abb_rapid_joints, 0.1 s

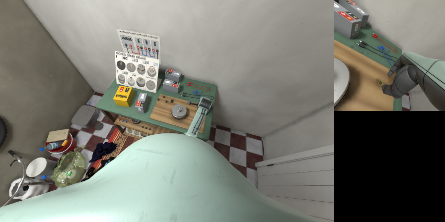R joints 24 16 82 1 -61 -1, 647 -228 74, 0 0 -100, 92 -39 0, 19, tips 20 30 148, 20 83 150, 8 53 90, -13 49 80. Torso joints 761. Camera 97 5 928, 51 3 -86, 7 -100 0
MoveAbsJ [24.0,15.6,81.9,0.8,-60.6,-1.3], vmax, fine, tool0;
g_MoveTo 18.7;
Set_thumb [19.7,29.9,148.4];
Set_index [20.3,82.6,149.9];
Set_middle [8.3,52.7,89.6];
Set_ring [-13.3,48.5,80.2];
Set_torso [760.9];

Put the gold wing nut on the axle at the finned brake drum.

MoveAbsJ [23.9,15.7,81.6,0.8,-60.4,-1.3], vmax, fine, tool0;
g_MoveTo 18.6;
Set_thumb [19.9,30.0,148.4];
Set_index [20.4,82.8,149.6];
Set_middle [7.4,52.7,88.9];
Set_ring [-13.3,48.6,80.2];
